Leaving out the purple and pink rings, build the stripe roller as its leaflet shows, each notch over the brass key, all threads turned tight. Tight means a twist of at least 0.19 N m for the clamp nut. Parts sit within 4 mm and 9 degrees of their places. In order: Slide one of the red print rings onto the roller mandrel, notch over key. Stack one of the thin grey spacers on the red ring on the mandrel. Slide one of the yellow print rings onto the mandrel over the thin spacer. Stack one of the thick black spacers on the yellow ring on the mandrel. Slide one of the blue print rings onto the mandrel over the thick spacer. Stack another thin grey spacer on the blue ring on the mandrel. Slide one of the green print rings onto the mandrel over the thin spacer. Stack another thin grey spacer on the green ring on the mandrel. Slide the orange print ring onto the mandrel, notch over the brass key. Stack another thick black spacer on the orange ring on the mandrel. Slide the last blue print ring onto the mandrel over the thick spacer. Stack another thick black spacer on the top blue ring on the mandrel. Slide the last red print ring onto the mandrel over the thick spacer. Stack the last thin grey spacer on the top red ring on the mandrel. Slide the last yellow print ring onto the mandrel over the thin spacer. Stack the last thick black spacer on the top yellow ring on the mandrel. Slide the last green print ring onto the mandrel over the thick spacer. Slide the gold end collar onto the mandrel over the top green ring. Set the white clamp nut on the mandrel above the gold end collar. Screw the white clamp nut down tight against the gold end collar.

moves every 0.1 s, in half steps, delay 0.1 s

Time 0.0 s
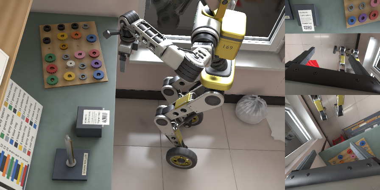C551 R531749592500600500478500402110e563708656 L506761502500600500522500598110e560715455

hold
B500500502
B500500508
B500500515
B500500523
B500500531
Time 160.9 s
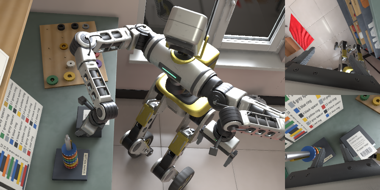C551 R463792440452586520540501592049e461728493 L585761397500600500428500569110e652731405

R482514615502520499500e462486584
R482516615501518497500
R481516613499518498500
R481514613500520500500
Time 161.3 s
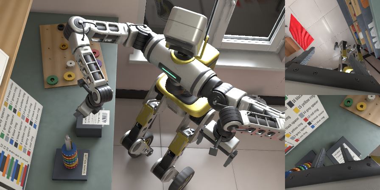C551 R460795461456586525550500586049e455727507 L585761397500600500428500569110e652731405

R481514613502520499500
R481516613502518499500
R481514613502518499500
R483514612503518501500e497518610
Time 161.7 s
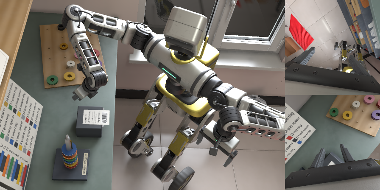C551 R456798485460586531561500579049e450730528 L585761397500600500428500569110e652731405

R482514610502518499500e507530612
R482514610500518500500e516546624
R480514611501518502500
R482514610501518502500
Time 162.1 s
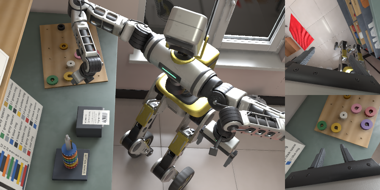C551 R452801512465586537573501569049e453740560 L585761397500600500428500569110e652731405

R482514610502518499500
R484514609502518499500
R482514610502518499500e586576604
R480514611501518502500e598554591
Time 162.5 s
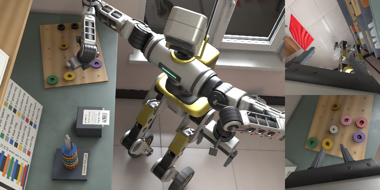C551 R449804532470586540580500560049e463753579 L585761397500600500428500569110e652731405

R482514615503518501500e601526578
R481512613503518501500e598502567
R480512611503518501500e590482553
R480514611501518502500e584462542
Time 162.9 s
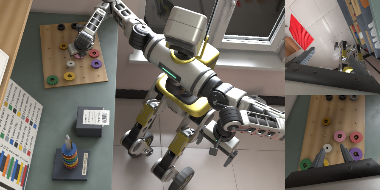C551 R445807556475586544587500549049e484760596 L585761397500600500428500569110e652731405

R482512610501516502500e574462529
R482512610501516502500
R481514608500518500500
R482514610500518500500
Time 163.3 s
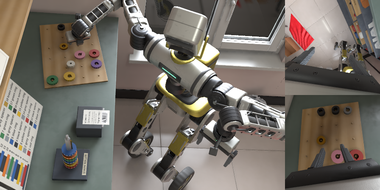C551 R441810579481586547593500537049e501753603 L585761397500600500428500569110e652731405

R482514610500518500500
R484514609500518500500e522502506
R483514607502516499500e512506503
R484514600503516501500e506510499
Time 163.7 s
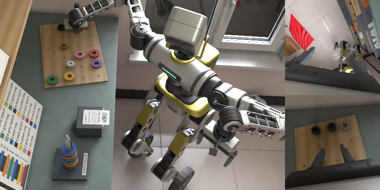C551 R437813603488586549597500525049e508752605 L585761397500600500428500569110e652731405

R485512591501514502500
R488508573500512500500
R491506554500510500500
R493506535
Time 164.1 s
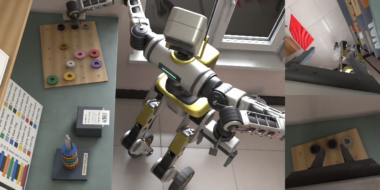C551 R434815621493586551599499515049e508753605 L585761397500600500428500569110e652731405

R495504524501504502500
R497502514
R497500508
hold
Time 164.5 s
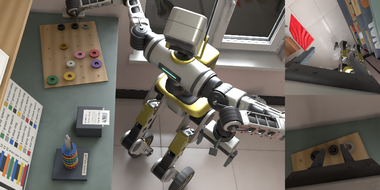C551 R433816626494586551599500512049e507754605 L585761397500600500428500569110e652731405

hold
R500500500
hold
R500504500
R499516503
R497530503499500498500
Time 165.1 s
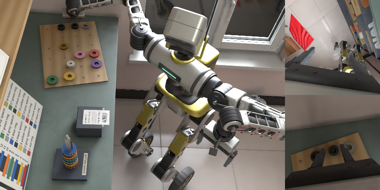C551 R433816626493586551599500512049e507754605 L585761397500600500428500569110e652731405

R499538503
R500536500e495516498
R500526500e497516499
R500518500e497506499
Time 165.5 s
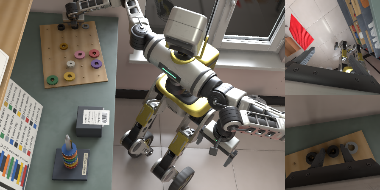C551 R433824627494586551599500512049e505756604 L585761397500600500428500569110e652731405

hold
R500502500
hold
R500500500500500500460
R500500500500500500460
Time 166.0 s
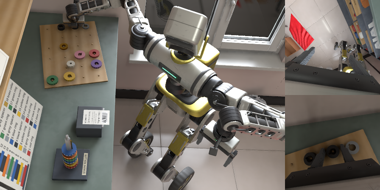C551 R433825627494586551599500512049e505756604 L585761397500600500428500569110e652731405

R500500500500500500460
R500500500500500500490
R500500500500500500490
R500500500500500500490
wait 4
R499476498500498500500
R498450490500496500500
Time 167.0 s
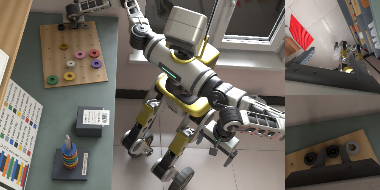C551 R433825627494586551599499512038e505756605 L585761397500600500428500569110e652731405

R496434465500488500500
R494434440500478500500e515484504
R490440417500470500500e512492503
R488450405500466500500
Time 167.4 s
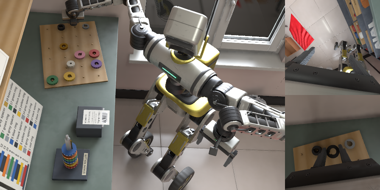C551 R432812617488586550597500524038e508752605 L585761397500600500428500569110e652731405

R486458397500464500500
R485462395500462500500
R488462396500462500500e478498494
R488462396500464500500e471502493
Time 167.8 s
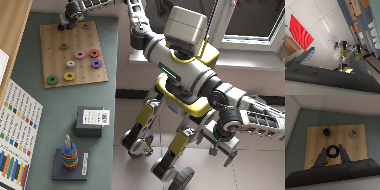C551 R429803598476586546589500546038e507751605 L585761397500600500428500569110e652731405

R485464395499462498500e466500493
R487464394497462499500e458500488
R490462395500462500500e455504487
R490462395500462500500
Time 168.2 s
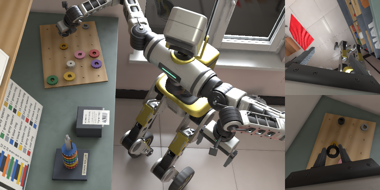C551 R427795576465586537573499569038e500751603 L585761397500600500428500569110e652731405

R492466395500462500500
R494466394498462501500
R498468394498462501500
R501468395500462500500
